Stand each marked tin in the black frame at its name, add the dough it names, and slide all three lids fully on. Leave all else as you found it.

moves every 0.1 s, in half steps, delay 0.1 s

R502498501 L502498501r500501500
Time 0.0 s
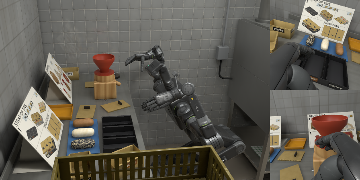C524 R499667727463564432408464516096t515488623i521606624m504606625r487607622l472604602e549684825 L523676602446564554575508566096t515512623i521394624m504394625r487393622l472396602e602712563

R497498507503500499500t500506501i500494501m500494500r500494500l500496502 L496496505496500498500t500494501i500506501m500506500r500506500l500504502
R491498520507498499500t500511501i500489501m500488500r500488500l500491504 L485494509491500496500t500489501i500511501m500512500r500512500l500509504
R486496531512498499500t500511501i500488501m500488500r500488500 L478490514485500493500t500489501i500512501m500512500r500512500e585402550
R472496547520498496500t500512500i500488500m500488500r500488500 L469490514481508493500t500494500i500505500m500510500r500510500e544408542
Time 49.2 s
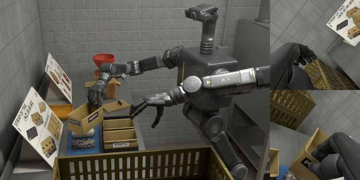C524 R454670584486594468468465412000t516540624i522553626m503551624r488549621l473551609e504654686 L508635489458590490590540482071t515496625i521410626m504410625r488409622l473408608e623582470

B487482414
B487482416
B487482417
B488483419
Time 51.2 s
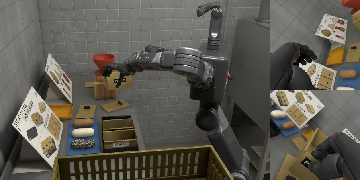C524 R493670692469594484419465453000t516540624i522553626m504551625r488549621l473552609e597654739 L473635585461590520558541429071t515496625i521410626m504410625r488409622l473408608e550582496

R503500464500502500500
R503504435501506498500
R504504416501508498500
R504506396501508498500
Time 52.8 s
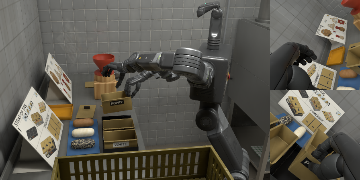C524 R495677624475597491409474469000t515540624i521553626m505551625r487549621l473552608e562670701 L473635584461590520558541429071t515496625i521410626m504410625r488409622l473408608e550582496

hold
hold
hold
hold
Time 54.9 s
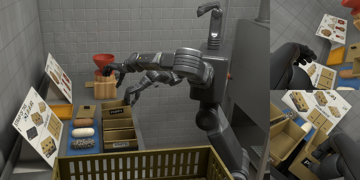C524 R494689622477597489408475471000t515540624i521553626m504551625r488549621l473551609e566676699 L473635585461590520558541429071t515496625i521410626m504410625r488409622l473408608e550582496

hold
R501512503500498500500
R499526502
R499534502501498503500
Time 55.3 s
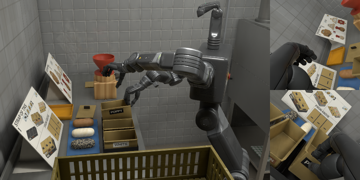C524 R494690622478597489408475470000t515540624i521553626m504551625r488549621l473551609e566676699 L473635585461590520558541429071t515496625i521410626m504410625r488409622l473408608e550582496

R499530502
R505532503498500508500
R510532502498500514500
R513536501497500516500
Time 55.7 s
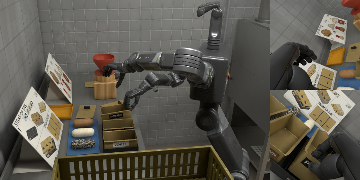C524 R493697622476596489408474469000t515540624i521553626m504551625r488549621l473551609e570679699 L473635585461590520558541429071t515496625i521410626m504410625r488409622l473408608e550582496

R512536503498500514500
R509534504499500511500
R505526503e516510503
R504514502498500504500i497475487m500497499r501495497
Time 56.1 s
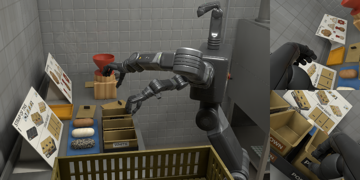C524 R495705622468594488411465470000t515540624i521553626m504551625r488549621l473551609e577684700 L474635585461590520558541429071t515496625i521410626m504410625r488409622l473408608e550582496

hold
R502498501
hold
hold
hold
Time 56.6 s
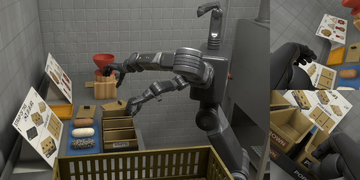C524 R495707622467593487411465470000t515540624i522553626m504551625r488549621l473551609e578685700 L474635585461590520558541429071t515496625i521410626m504410625r488409622l473408608e550582496

hold
R499498502
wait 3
R501500503500500500500t499516494i498487495m500498499r500498499 L508510488
Rt499500500i500499500m500499500r500499500l500500501 L515526472498502499500
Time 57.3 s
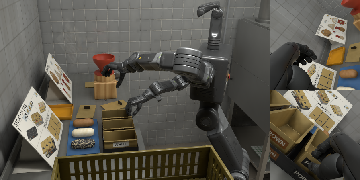C524 R495707622467593487411464470000t515540624i522553626m504551625r488549621l473551609e578685700 L474635585461590520558541429071t515496625i521410626m504410625r488409622l473408608e550582496

Rt500499500i500501500m500501500r500501500l500501500 L523548455496504500500
R501496503t500499500i501501500m500502500r500502500l500502500 L526566444494502499500
R502480501t500499499i500502499m500503499r500503500l500503499 L524586447491500500500
R502458505t500498500m500503500r500503500l500504500 L519596458488498501500
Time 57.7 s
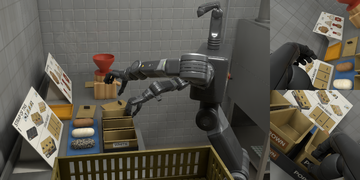C524 R495707622467594488411465470001t516537624i522555626m504553625r488550621l473552609e578684700 L477645576461590518556539427071t515496625i521410626m504410625r488409622l473408608e556586492

R505442522t499492500i500510499m500509500r500511500l500507500 L503602479481492498500
R510442549502504501500t499487500i500516499m500513500r500517500l499514501 L482596496475488493500
R517444578i500513500m500513500r500514500l499514501 L454588505470490488500
R522450596500506500500t500494500i499506500r500509500l499511500e527464574 L434574505470498488500
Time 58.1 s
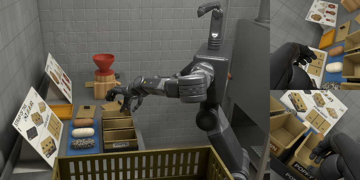C524 R497697626466593488411464471016t515531624i522564625m504561625r488561621l473560609e577681704 L478665570462592506560530426071t515496625i521410626m504410625r488409622l473408608e552605486

R522454605l500506500 L421566499475512488500e442668530
R525454604501506498500 L417562495479524493500e451636544
R527454603501506498500 L413556493483534499500e454592547
R527452603500506500500 L415558489485536500500
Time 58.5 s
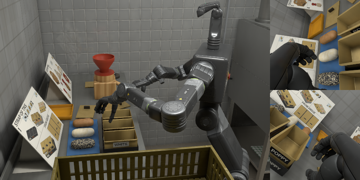C524 R501687647466593490410464474030t515524624i521570625m504569625r488570621l473571609e584673720 L463680569469595491557511418071t515496625i521410626m504410625r488409622l473408608e539637492

R524454606500506500500 L415560487486538502500
R524454606500508500500 L416564490489538504500
R521452607500510500500 L424566493491534505500
R520454604500512500500 L434564494493528506500
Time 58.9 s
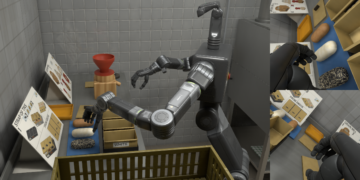C524 R506678668465593492409464478030t515525624i521570625m504569625r488570621l473572609e597662734 L445693567467594491533503406071t515496625i521410626m504410625r488409622l473408608e529651503

R520456600500510500500 L453552496494520504500
R518460590500510500500 L470534497496514505500
R514468570 L489514499
R509478546502504501500 L499502497499502502500
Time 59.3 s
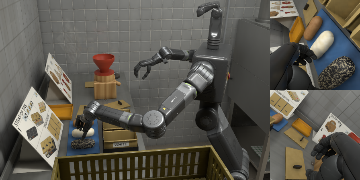C524 R509669689465593494408464485030t515525624i521570625m504569625r488570621l473572609e610651743 L434704566464593494518500402071t515496625i521410626m504410625r488409622l473408608e523657514

R506488520
R504496506500502500500 L501498498
hold
hold
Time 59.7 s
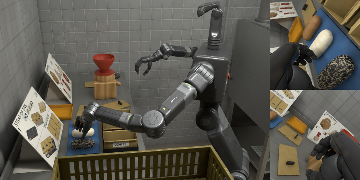C524 R511666695464593495408464487030t515525624i521570625m504569625r488570621l473572609e614647744 L433705566463593494517500401071t515496625i521410626m504410625r488409622l473408608e523657514

hold
R502498501
L503496499
hold
hold
L503496499
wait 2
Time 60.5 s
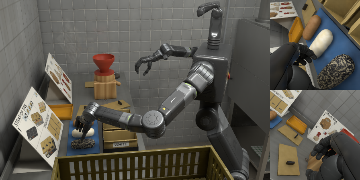C524 R510666695465593495408464487030t515525624i521570625m504569625r488570621l473572609e614647744 L433705566463593494517500401071t515496625i521410626m504410625r488409622l473408608e523657514

L502510501
L500526500500498500500
L503542499
L503548499
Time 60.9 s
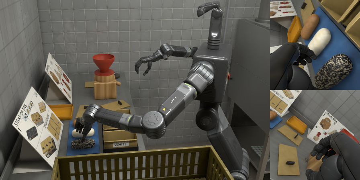C524 R511666695464593495408464487030t515525624i521570625m504569625r488570621l473572609e614647744 L433709566463593493517500402071t515496625i521410626m504410625r488409622l473408608e523659515

L503544499
L502530501
L502514501
hold
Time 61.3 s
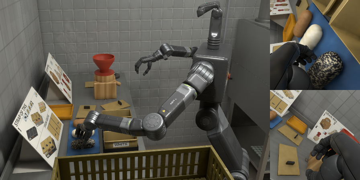C524 R510667695465593495408464487030t515525624i521570625m504569625r488570621l473572609e614647744 L434717565463593493517500402071t515496625i521410626m504410625r488409622l473408608e524662517

hold
Lt500499500i500502500m500503500r500503500l500503501
Lt500493500i500507500m500508500r500508500l500508501
Lt500489500i500511500m500512500r500512500l500512501
Lt500490500i500511500m500512500r500512500
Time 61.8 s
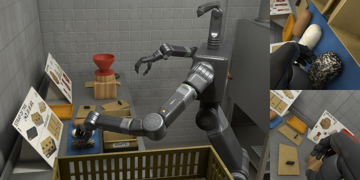C524 R511666695465593495408464487030t515525624i521570625m504569625r488570621l473572609e614647744 L434717566463593493517500402063t515493625i521414626m504415625r488414622l473415610e524662517

Lt500490500i500511500m500512500r500512500
Lt500490500i500512500m500510500r500511500l499506499
Li500506500m500506500r500505500l500508499
Lt500494499i500507499m500506499r500504500l500503500
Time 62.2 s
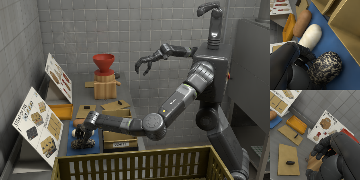C524 R511667695465593495408464487030t515525624i521570625m504569625r488570621l473572609e614647744 L433716566463593493517500402043t515485625i521426626m504427626r488429622l472424610e524662517

Lt501486497i500509498m500506498r500505500l500505500
Lt502472493i499517496m500510497r500506500l500506500
Lt503462487i499522494m500512496
Lt503464488i499520494m500512497r500504500l500505500
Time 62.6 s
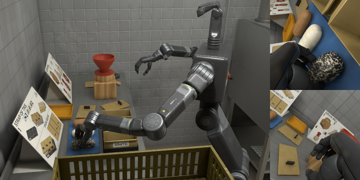C524 R511667695465593495408464487030t515525624i521570625m504569625r488570621l473572609e614647744 L433716566463593493517500402030t516477624i521432625m504431625r487433622l472432609e524662517

L503496499t502472490r500505500l500504500
L502478501t501481494i500514496r500506499l500504500
L500458500502498501500t500488497i500511498m501507499r500507499l500504500
L500434500t500492498i500509498l500504500
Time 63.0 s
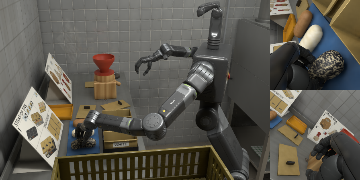C524 R510667695465593495408464487030t515525624i521570625m504569625r488570621l473572609e614647744 L434714566463593493518500402020t517470623i520436625m504435624r487436622l472437609e524662516

L504420502t499494499i500508499m500505500r501506499l500504500
L513408515t499494499i500507499
L522404530t499494499i500505499
L535410547t499494499i500505499r500504500l500501500
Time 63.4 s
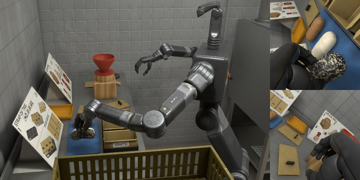C524 R510666695465593495408464487030t515525624i521570625m504569625r488570621l473572609e614647744 L435699567463593494518501402025t517476625i521436626m504437626r487440622l472441609e523657513

L545418560t499494499
L556436574t499494499i500504499
L561450583t499494499m500502499
L565466587t499494499i500503499e488500512
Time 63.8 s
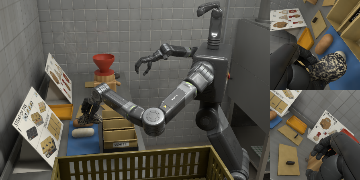C524 R510666695465593495408464487030t515525624i521570625m504569625r488570621l473572609e614647744 L444684580463593494518501402026t516478625i521437626m504438625r487442623l472442609e522652511

L566472590e484504519
L568480591t499494499
L567486588500502500500t499495499
L569496589i500503500m501501500
